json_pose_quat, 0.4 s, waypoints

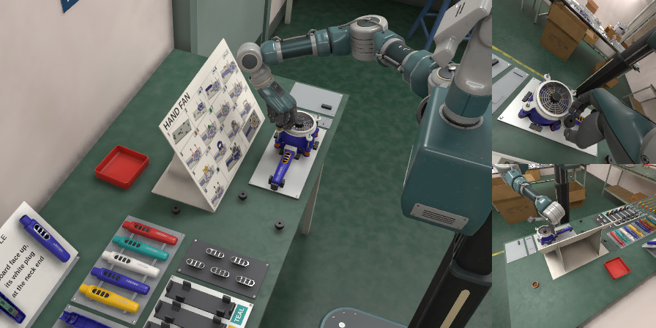R 470 -314 862, 0 0 -100, -99 13 0, 28, tips 15 25 124, 23 69 125, 6 68 125, -10 40 66, -22 39 60. Base. Camera 184 906 1963, 21 -66 -72, -94 -35 5
{"arm": {"position": [0.470, -0.314, 0.862], "rotation": [0.001, -0.661, 0.751, 0.000], "gripper": 0.028, "thumb": [0.015, 0.025, 0.124], "index": [0.023, 0.069, 0.125], "middle": [0.006, 0.068, 0.125], "ring": [-0.010, 0.040, 0.066], "little": [-0.022, 0.039, 0.060]}, "base": [0.000, 0.000, 0.000]}

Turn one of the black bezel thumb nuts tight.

{"arm": {"position": [0.471, -0.313, 0.860], "rotation": [-0.001, -0.705, 0.709, -0.003], "gripper": 0.029, "thumb": [0.015, 0.025, 0.125], "middle": [0.006, 0.069, 0.126], "little": [-0.021, 0.039, 0.060]}}
